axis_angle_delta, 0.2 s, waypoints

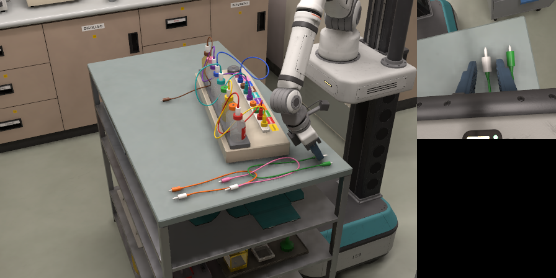R 406 418 24, -49 8 -87, 15 99 1, 30. Base. Camera 1173 1487 924, -30 -78 -55, -92 38 -3

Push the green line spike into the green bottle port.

position: 0.0 0.0 -0.7; rotation: 0.33 -0.45 0.83 0.3
base: 0.0 0.0 0.0
